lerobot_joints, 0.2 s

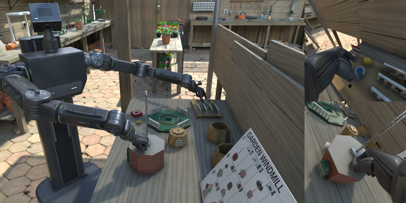R joints 84 1 -99 48 114 -46 -37, 601 108 91, 0 2 -100, 27 96 2, 0, tips 29 55 84, 18 36 53, 4 34 54, -8 32 49, -19 32 46. L joints 13 70 -11 51 33 -50 104, 408 801 55, 47 16 -86, 33 -95 0, 27, tips 13 -12 105, 13 -67 106, 5 -37 63, -9 -34 56, -18 -33 50. Torso joints 637. Base. Camera 1224 -362 676, -69 59 -42, 66 75 -1
{"right_j1.pos": 83.8, "right_j2.pos": 0.8, "right_j3.pos": -99.2, "right_j4.pos": 48.2, "right_j5.pos": 114.3, "right_j6.pos": -46.3, "right_j7.pos": -37.2, "right_grip.pos": 0, "right_thumb_x.pos": 28.7, "right_thumb_y.pos": 55.2, "right_thumb_z.pos": 84.1, "right_index_x.pos": 17.7, "right_index_y.pos": 35.8, "right_index_z.pos": 53.4, "right_middle_x.pos": 4.4, "right_middle_y.pos": 33.7, "right_middle_z.pos": 53.7, "right_ring_x.pos": -8.1, "right_ring_y.pos": 31.7, "right_ring_z.pos": 49.3, "right_little_x.pos": -18.6, "right_little_y.pos": 31.8, "right_little_z.pos": 45.5, "left_j1.pos": 13.2, "left_j2.pos": 70.2, "left_j3.pos": -10.6, "left_j4.pos": 51.2, "left_j5.pos": 33.4, "left_j6.pos": -50.1, "left_j7.pos": 103.6, "left_grip.pos": 34, "left_thumb_x.pos": 12.8, "left_thumb_y.pos": -11.7, "left_thumb_z.pos": 104.9, "left_index_x.pos": 12.7, "left_index_y.pos": -66.5, "left_index_z.pos": 105.5, "left_middle_x.pos": 4.7, "left_middle_y.pos": -36.6, "left_middle_z.pos": 62.5, "left_ring_x.pos": -8.7, "left_ring_y.pos": -33.8, "left_ring_z.pos": 55.6, "left_little_x.pos": -18.0, "left_little_y.pos": -33.2, "left_little_z.pos": 49.9, "t1.pos": 637.3, "forward.pos": 0.0, "left.pos": 0.0, "turn_left.pos": 0.0}

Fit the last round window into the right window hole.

{"right_j1.pos": 82.8, "right_j2.pos": -0.5, "right_j3.pos": -100.0, "right_j4.pos": 46.2, "right_j5.pos": 113.7, "right_j6.pos": -46.3, "right_j7.pos": -37.8, "right_grip.pos": 0, "right_thumb_x.pos": 29.5, "right_thumb_y.pos": 41.1, "right_thumb_z.pos": 97.0, "right_index_x.pos": 17.7, "right_index_y.pos": 35.6, "right_index_z.pos": 53.4, "right_middle_x.pos": 4.6, "right_middle_y.pos": 34.2, "right_middle_z.pos": 54.1, "right_ring_x.pos": -8.2, "right_ring_y.pos": 31.9, "right_ring_z.pos": 49.6, "right_little_x.pos": -18.1, "right_little_y.pos": 31.2, "right_little_z.pos": 45.8, "left_j1.pos": 19.5, "left_j2.pos": 65.8, "left_j3.pos": -13.0, "left_j4.pos": 44.6, "left_j5.pos": 29.8, "left_j6.pos": -47.2, "left_j7.pos": 101.1, "left_grip.pos": 34, "left_thumb_x.pos": 12.7, "left_thumb_y.pos": -11.3, "left_thumb_z.pos": 104.8, "left_index_x.pos": 13.0, "left_index_y.pos": -66.4, "left_index_z.pos": 105.7, "left_middle_x.pos": 4.5, "left_middle_y.pos": -36.5, "left_middle_z.pos": 62.1, "left_ring_x.pos": -8.5, "left_ring_y.pos": -33.8, "left_ring_z.pos": 56.2, "left_little_x.pos": -17.1, "left_little_y.pos": -32.8, "left_little_z.pos": 49.9, "t1.pos": 636.4, "forward.pos": 0.1, "left.pos": 0.0, "turn_left.pos": 0.0}
